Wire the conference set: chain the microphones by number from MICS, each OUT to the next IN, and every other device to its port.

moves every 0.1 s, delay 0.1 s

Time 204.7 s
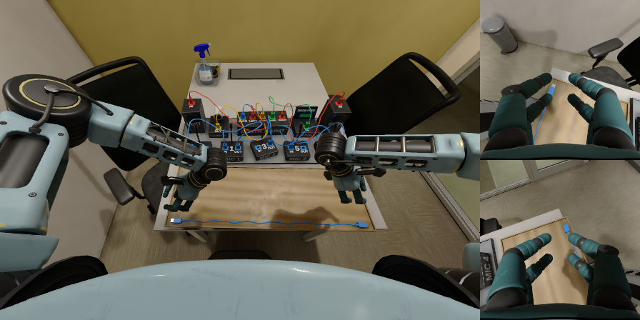C558 R594629297566572477466501406023t519480631i519520631m481520631r481480631e614551276 L445635294428566481473499596023t519520631i519481631m481480631r481520631e423549302 E500557

R537544467495479479500 L507543481497519519500
R528549472496480480500 L506538486498517516500
R518548479497482482500 L504530491499513512500e540533491
R511543485498485486500 L502523494500510509500
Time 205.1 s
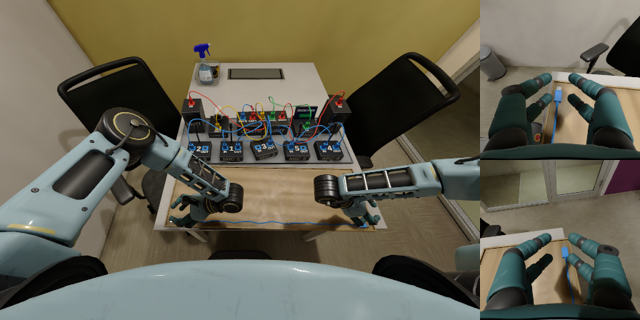C558 R607643287584553490488500401023t519480631i519520631m481520631r481480631e613558277 L447649288412548495494499600023t519520631i519481631m481480631r481520631e442565303 E500557

R506532491499489491500 L500515496500506505500
R503521495500493495500 L498509498
R502512497 L498505499
R501506498 L498503499
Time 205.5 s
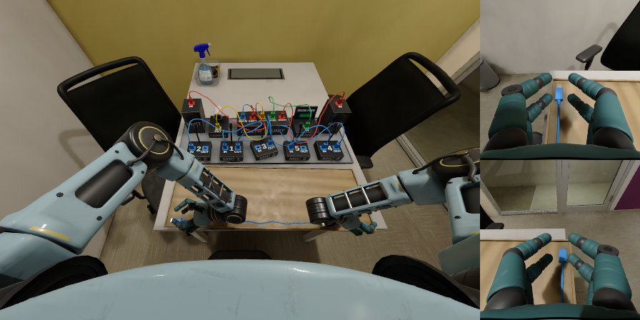C558 R609653285590543500500500400023t519480631i519520631m481520631r481480631e606568282 L447653287409542501501500600023t519520631i519481631m481480631r481520631e449572300 E500557

R501502499500500499500
R500501499
hold
hold
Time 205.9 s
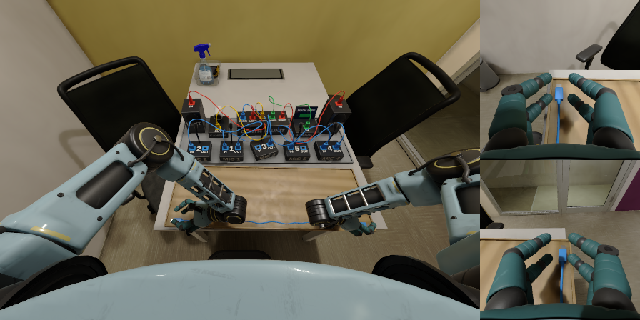C558 R610654284591542500500500400023t519480631i519520631m481520631r481480631e605570282 L447654287409542501501500600023t519520631i519481631m481480631r481520631e449572300 E500557

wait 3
R498499500 L498500500
L497500500
hold
L498500499
R499499499
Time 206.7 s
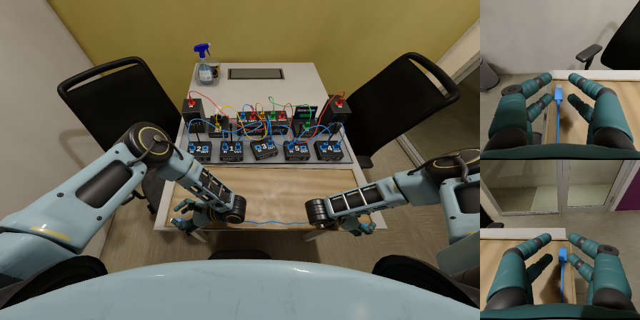C558 R609654285591542500500500400023t519480631i519520631m481520631r481480631e605570282 L446654288409542501501500600023t519520631i519481631m481480631r481520631e449572300 E500557

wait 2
R499499499 L495504499
L491508499
L487513498
L486516498
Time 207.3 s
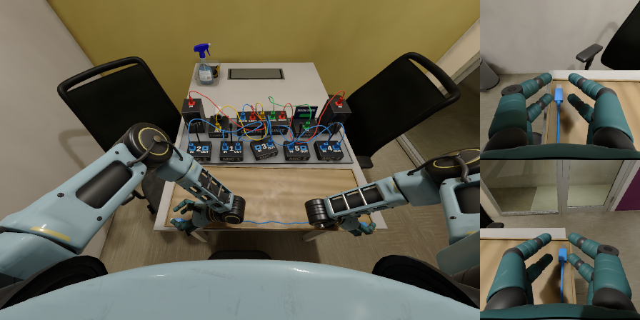C558 R609654285591542500500500400023t519480631i519520631m481520631r481480631e605570282 L445655288409542501501500600023t519520631i519481631m481480631r481520631e448573300 E500557

L489516499500500500500
L493514499
L497510501
L499506504
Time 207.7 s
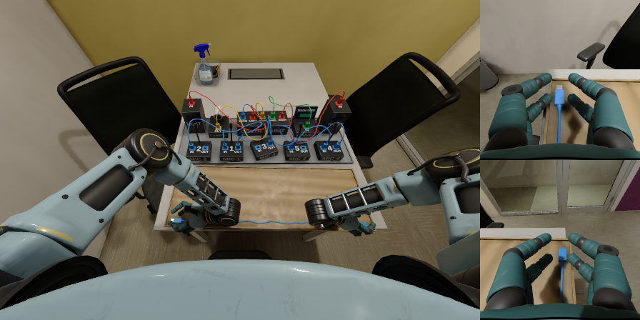C558 R609654285591542500500500400023t519480631i519520631m481520631r481480631e605570282 L442660287409542501501500600023t519520631i519481631m481480631r481520631e448576299 E500557

L500503507
L499501510
L499499509
L500497506
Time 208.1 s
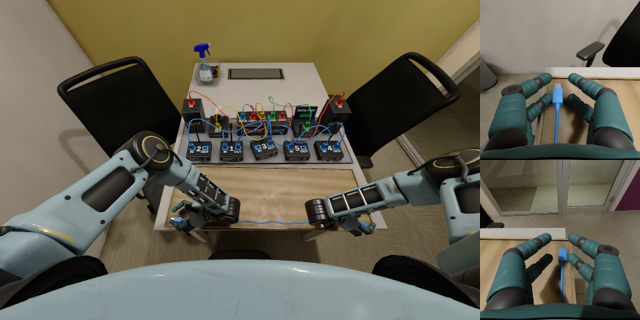C558 R609654285591542500500500400023t519480631i519520631m481520631r481480631e605570282 L442662289409542501501500600023t519520631i519481631m481480631r481520631e448577299 E500557

L504494502
L508490497
L511488495
L512489495
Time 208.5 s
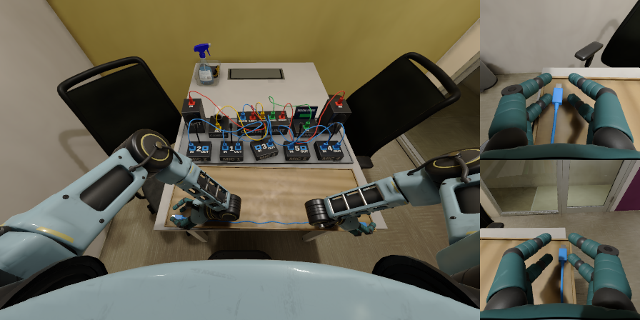C558 R609654285591542500500500400023t519480631i519520631m481520631r481480631e605570282 L443660291409542501501500600023t519520631i519481631m481480631r481520631e448576299 E500557

L509493496
hold
hold
L499500499
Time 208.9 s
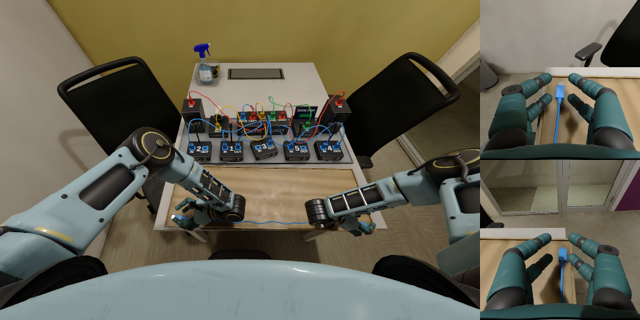C558 R609654285591542500500500400023t519480631i519520631m481520631r481480631e605570282 L446658290409542501501500600023t519520631i519481631m481480631r481520631e449575299 E500557

hold
hold
R499506498500501500500t500505500i500495500m500495500r500505500 L500504499500503500500t500495500i500505500m500506500r500495500
R499512497501502500500 L500508499499506500500
R498518497501503500500t500505500i500495500m500495500r500505500 L500511498499507500500t500495500i500505500m500506500
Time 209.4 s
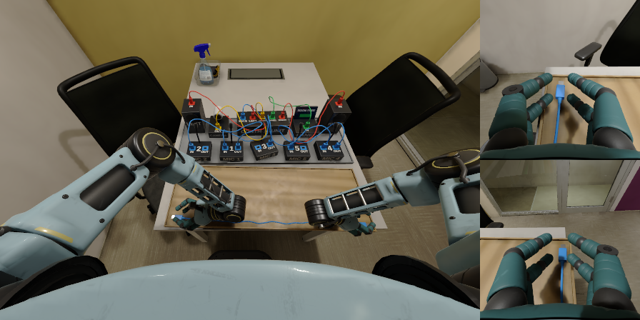C558 R609655284591542500500500400019t519483631i519518631m481518631r481482631e605570282 L446658290409542503503500600019t519517631i519483631m481482631r481518631e450575299 E500557

R498519497501504500500t500501500i500499500m500499500r500501500e489512504 L499511498500506500500t500496500i500504500m500504500r500495500
R499516498t500512495i500482492m500482492r500518492 L499511498t500489496i500516494m500516493r500484494
R500512498t500502500i500497500m500497500r500503500 L498509499t500499500i500502500m500501500r500497500
R500508498t500513495i500481491m500481491r500519491 L497507499e495508497
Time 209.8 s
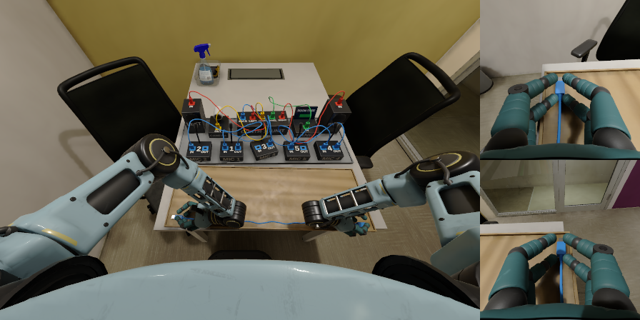C558 R609661284591542497496501400001t519491629i519508628m481508628r481492628e602574283 L446662290409542508509500600000t519509630i519492629m481493629r481508629e452578298 E500557

R500505499t500498502i500503502m500502502r500498502 L495505500500500499500e491507498
Rt500496502i500507503m500506503r500494503 L494503500e491505499
R500501502t500495502m500509504r500491504 L494501500
R500500502m500508503
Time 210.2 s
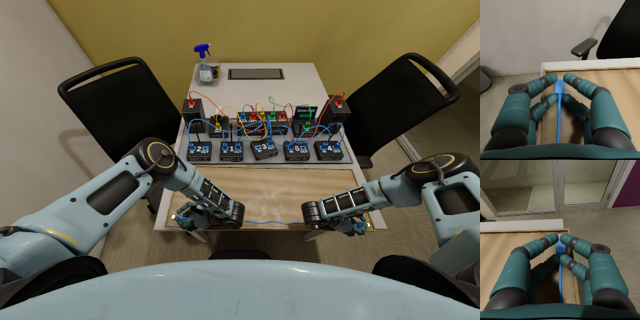C558 R609663284591542497496501400003t519489631i519509630m481509630r481491630e601576284 L445664290410542508509500600008t519513631i519488631m481488631r481512631e450580297 E500557

R500500502i500502501m500506502r500497501
R499499501r500499500 L499500499
Rm500503501r500501500
R499500499
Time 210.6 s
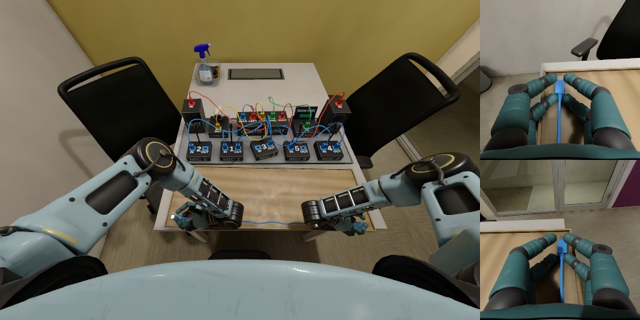C558 R609663285591542496496501400008t519488631i519513631m481514632r481487631e601576284 L445664290410542508509500600008t519513631i519488631m481488631r481512631e449580297 E500557

Rm500501500
hold
R500500499m500500499
R501500499 Lm500499500
R502500499m500499500e505501496
R503500499500500500500e507502493
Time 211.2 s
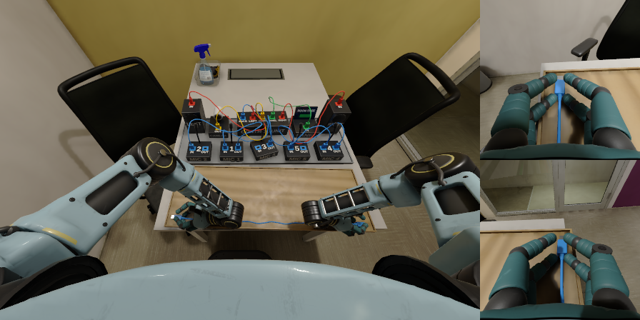C558 R610664285591542497496501400009t519488631i519513631m481514631r481488631e601576284 L445664290410542508509500600008t519513631i519488631m481488631r481512631e449580297 E500557

R504499499e507503492 Lr500501500
hold
hold
Rm500499500
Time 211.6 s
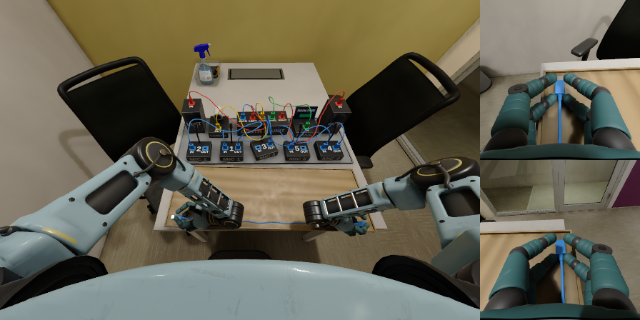C558 R611664284590543496496500400009t519488631i519513631m481513631r481488631e602576282 L445664290410542508509500600008t519513631i519488631m481487631r481512631e449580297 E500557

hold
hold
Rr500500499 Lr500500501
hold
hold
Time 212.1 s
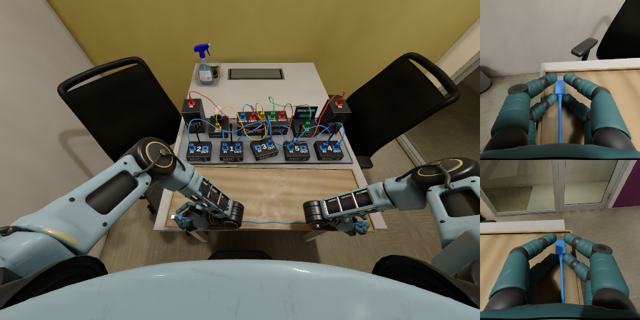C558 R611664284590542496496500400009t519488631i519513631m481513631r481488631e603576281 L445664290410542508509500600008t519513631i519488631m481487631r481512631e449580297 E500557

hold
hold
Lr500501500
hold
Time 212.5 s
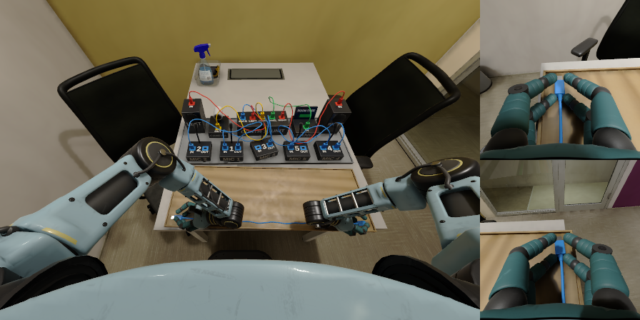C558 R611664285590542497496500400009t519488631i519513631m481512631r481487631e603576281 L445664290410542508509500600008t519513631i519488631m481487631r481512631e449580297 E500557

hold
Lm500500501
hold
hold
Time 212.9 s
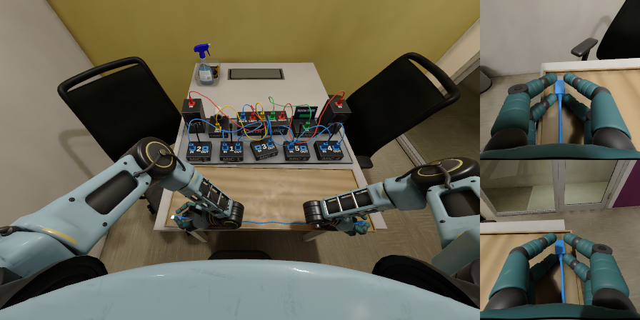C558 R611664285590542497496500400009t519488631i519513631m481512631r481487631e603576281 L445664290410542508509500600008t519513631i519488631m481487631r481512631e449580297 E500557

Rr500500501
hold
hold
Lm500500499
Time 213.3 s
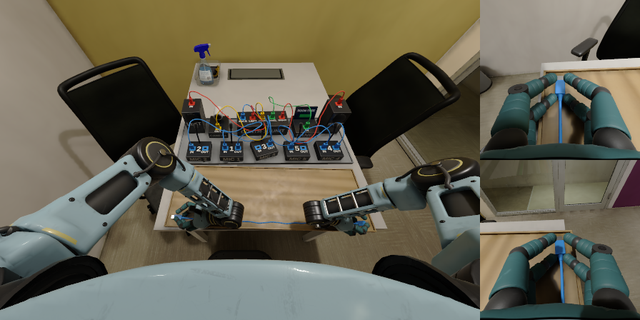C558 R611664285590542497496500400009t519488631i519513631m481512631r481487631e603576281 L445664290410542508509500600008t519513631i519488631m481488632r481513631e449580297 E500557

Ri500499500m500499500r500502500 Lt500499500m500502499r500499500
Rt500506498i500491496m500491496r500510496 Lt500494498i500508497m500510496r500491497
Li500509496m500510496r500490496
Rt500505498i500492497m500491497r500509496 Lt500494497i500509496m500510496r500490495
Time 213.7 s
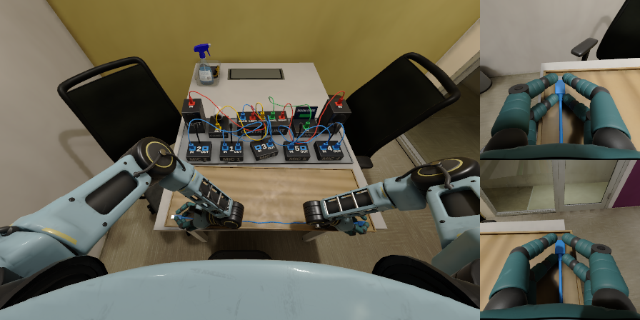C558 R611664285590542497496500400002t519491630i519508630m481510630r481490631e603576281 L445664290410542508509500600002t519509630i519492630m481491630r481511631e449580297 E500557

Rt500498501i500504502m500501501r500499501 Lt500502501i500496502m500498501r500500501
hold
Ri500504502m500501501r500499501
Li500498501m500499501
